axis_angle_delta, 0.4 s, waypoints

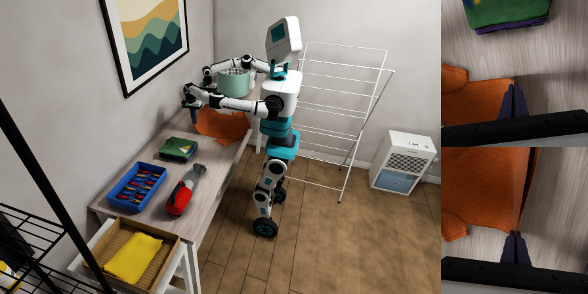R 591 -171 93, -8 0 -100, 100 1 -8, 3. L 588 120 94, -7 0 -100, 100 1 -7, 3. Base. Camera -136 1512 1111, 28 -73 -62, -94 -35 0

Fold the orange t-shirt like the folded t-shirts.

right position: 1.1 -0.3 -3.5; rotation: -0.05 -1.00 0.00 2.5; gripper: 0.0
left position: 1.2 -0.1 -3.6; rotation: -0.01 -1.00 -0.01 2.6; gripper: 0.0
base: 0.0 0.0 0.0
